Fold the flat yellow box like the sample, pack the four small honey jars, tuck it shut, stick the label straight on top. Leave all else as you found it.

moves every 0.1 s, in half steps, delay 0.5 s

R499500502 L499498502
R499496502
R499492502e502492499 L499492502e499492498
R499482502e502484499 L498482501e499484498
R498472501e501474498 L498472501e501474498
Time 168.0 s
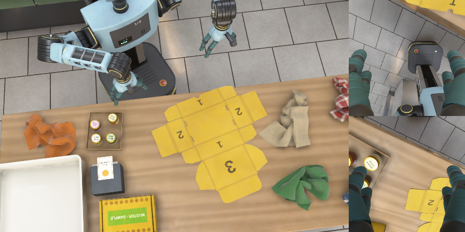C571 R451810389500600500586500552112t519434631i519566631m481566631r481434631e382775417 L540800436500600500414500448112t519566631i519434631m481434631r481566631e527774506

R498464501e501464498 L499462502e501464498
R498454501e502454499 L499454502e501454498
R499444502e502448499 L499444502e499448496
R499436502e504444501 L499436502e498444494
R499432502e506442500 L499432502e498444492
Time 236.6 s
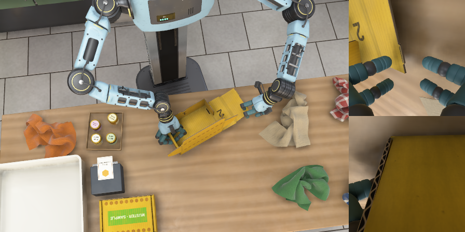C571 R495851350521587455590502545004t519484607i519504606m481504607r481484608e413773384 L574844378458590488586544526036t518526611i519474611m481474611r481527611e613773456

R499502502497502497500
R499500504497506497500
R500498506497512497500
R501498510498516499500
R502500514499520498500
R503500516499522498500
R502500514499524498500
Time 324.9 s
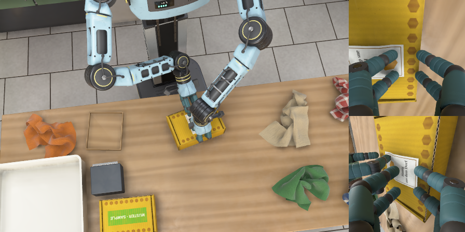C571 R513827376524574437474568569020t519482631i519518631m481518631r481482631e433763383 L521830354502600495535494407026t519521631i519479631m481479631r481521631e563739409

R490498524 L502512501
R483494542 L502500501
R473488550t500495500i500505500m500505500r500495500 L500490506498500501500i500496502
R445482524509500504500 L491490534501500502500e514478498
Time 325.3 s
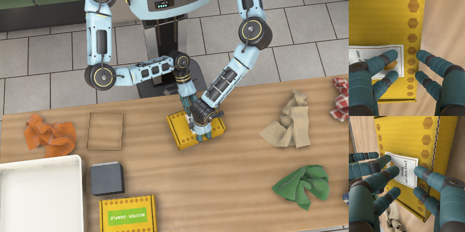C571 R513827376524574437474568569020t519482631i519518631m481518631r481482631e433763383 L521830354502600495535494407026t519521631i519479631m481479631r481521631e563740409

R410476493521500508500 L480494560505500503500m500501500
R386474465529500513500 L479506558i500501499m500504499
R377470448533500513500t500495500i500506500m500506500r500494500 L485518540i500503498
R380466433536500515500e372406517 L494518516
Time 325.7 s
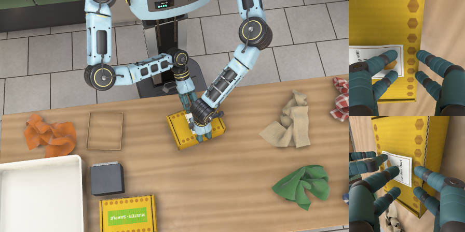C571 R511827381524574437474568569022t519481631i519519631m481519631r481481631e432764384 L521830353502600495535494407027t519521631i519478632m481476632r481521631e563739409

R389462420537502514500e386406525 L500510506
R400458408537502514500e408416529 L501498502
R406456400537502512500e429428529 L501488504
R412454397537500512500 L496486516
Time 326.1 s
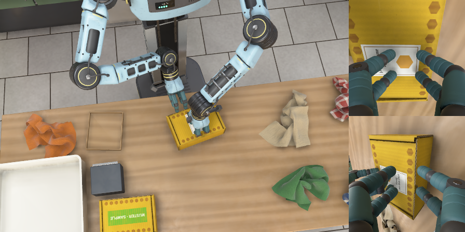C571 R495823378520582447470557577032t519476631i519524631m481524631r481476631e415755384 L519831361501600497535496407027t519521631i519478632m481477631r481521631e565736409

R419452401534500511500 L493492527
R443462431525500507500 L491506528
L495518520
L499518511
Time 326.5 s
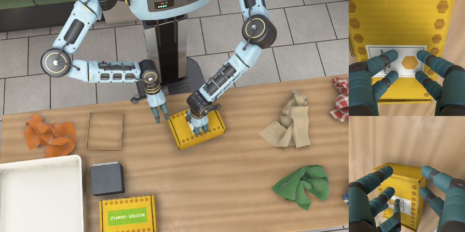C571 R478818364512593465467537587039t519472631i519528631m481528631r481472631e399742388 L518831362502600497535497406026t519521631i519479631m481479631r481521631e565736409

R499496496 L501510504
L501498504
L502488506i500501500m500501500
L496486516t500496499i500506499m500506499r500494499e504484501
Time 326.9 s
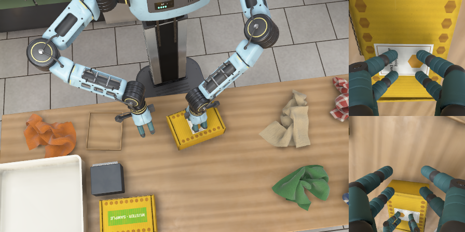C571 R467812352508598480465521591040t519472631i519528631m481528631r481472631e394736390 L517831365501600497535497407026t519521631i519479631m481479631r481521631e566736409

L493492527t500499500i500499500m500500501r500500501
L493506527m500499500
L495518518t500502501i500497501r500502501
R501500504 L498518509r500501500
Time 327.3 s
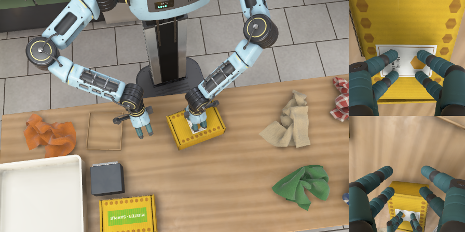C571 R466812351508598481465521591040t519472631i519528631m481528631r481472631e395736390 L517831365502600497535497406026t519521631i519479631m481479631r481521631e566736409

L499510504m500499500
L501498504
L504482505t500507500i500493500m500493500r500507500
L522454510498500501500t500509500i500490500m500492500r500509500
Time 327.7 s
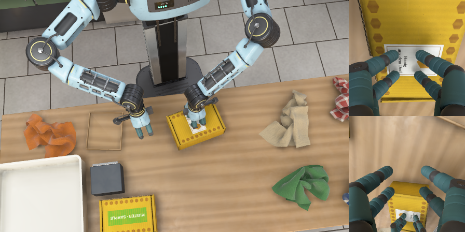C571 R466812351508598481465521591040t519472631i519528631m481528631r481472631e395735390 L516831368501600497535497407025t519520631i519480631m481480631r481520631e567734409

Re500500500 L545428520496500499500t500507500i500492500r500507500e554438515
L579428535493500498500t500502500i500497500r500503500e579426529
L608444548491500496500e596432543
L626458555491500496500t500499500e611450559
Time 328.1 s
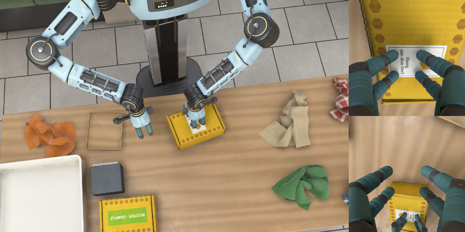C571 R466812351508598481465521591040t519472631i519528631m481528631r481472631e395735390 L516831369502600497535496406028t519523631i519479631m481478631r481522631e567734409

L634466559488500495500e622470577
L636470560488500495500e627494592
L634470561488500495500e628510611
L634470561488500495500e620518626
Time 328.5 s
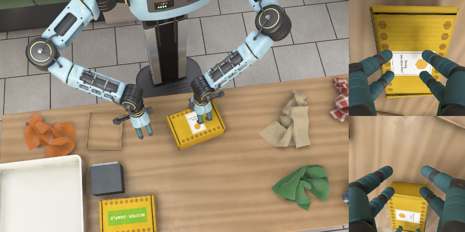C571 R466812351508598481465521591040t519472631i519528631m481528631r481472631e395736390 L526821373503600493535492407041t519529631i519472631m481472631r481529631e578724413

L627472559490500493500e602528629
L594480544492498494500e568526599
L553490526
hold
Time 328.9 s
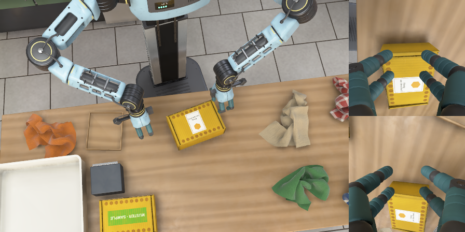C571 R467812351508598481465521591040t519472631i519528631m481528631r481472631e395736390 L547815381504599486535485407040t519528631i519472631m481472631r481529631e598721427

hold
hold
hold
hold
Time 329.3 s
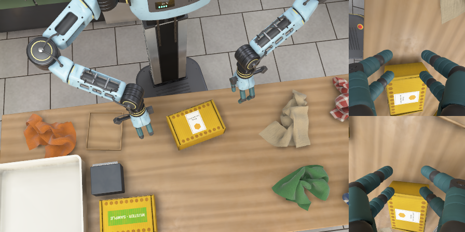C571 R467812352508598481465521591040t519472631i519528631m481528631r481472631e395736390 L564812388506598481535480409040t519528631i519472631m481472631r481529631e612724444

hold
R499498504
R499498504 L502498501
hold
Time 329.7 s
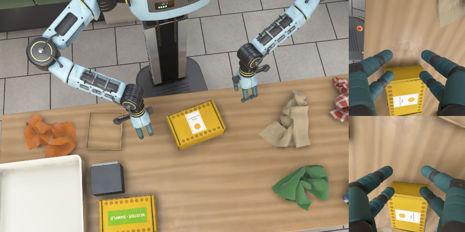C571 R467812351508598481465521591040t519472631i519528631m481528631r481472631e395736390 L564812388507598481535480409040t519528631i519472631m481472631r481529631e612724445

hold
hold
hold
R499498502
hold
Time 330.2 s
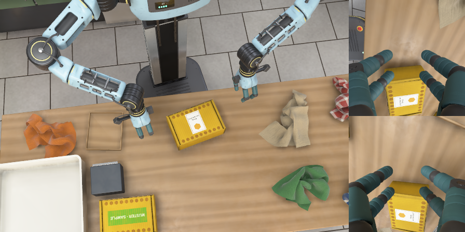C571 R467812352508598481465521591040t519472631i519528631m481528631r481472631e394736390 L565812388507598481535480409040t519528631i519472631m481472631r481529631e612724445

hold
hold
hold
hold
